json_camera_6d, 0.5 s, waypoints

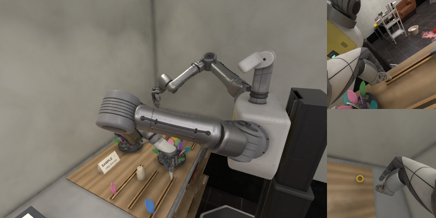R -54 -31 1231, 4 92 38, -53 -31 79, 7, tips 16 34 135, 16 67 136, 7 48 80, -11 44 71. L 33 283 759, 17 94 31, -87 -1 50, 0, tips 17 -41 134, 18 -56 136, 7 -47 73, -11 -43 64. Base. Camera 641, -3 -92 -38
{"right": {"position": [-0.054, -0.031, 1.231], "rotation": [-0.846, 0.234, -0.479, -0.532, -0.308, 0.789], "gripper": 0.007, "thumb": [0.016, 0.034, 0.135], "index": [0.016, 0.067, 0.136], "middle": [0.007, 0.048, 0.080], "ring": [-0.011, 0.044, 0.071]}, "left": {"position": [0.033, 0.283, 0.759], "rotation": [-0.469, 0.353, -0.810, -0.868, -0.012, 0.497], "gripper": 0.000, "thumb": [0.017, -0.041, 0.134], "index": [0.018, -0.056, 0.136], "middle": [0.007, -0.047, 0.073], "ring": [-0.011, -0.043, 0.064]}, "base": [0.000, 0.000, 0.000]}

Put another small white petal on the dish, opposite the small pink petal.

{"right": {"position": [-0.054, -0.031, 1.231], "rotation": [-0.846, 0.234, -0.479, -0.532, -0.308, 0.789], "gripper": 0.007, "thumb": [0.016, 0.034, 0.135], "index": [0.016, 0.068, 0.136], "middle": [0.007, 0.048, 0.079], "ring": [-0.011, 0.044, 0.071]}, "left": {"position": [0.033, 0.266, 0.752], "rotation": [-0.464, 0.351, -0.813, -0.870, -0.011, 0.492], "gripper": 0.000, "thumb": [0.017, -0.048, 0.132], "index": [0.019, -0.049, 0.133], "middle": [0.007, -0.048, 0.070], "ring": [-0.011, -0.044, 0.063]}, "base": [0.001, 0.000, 0.000]}
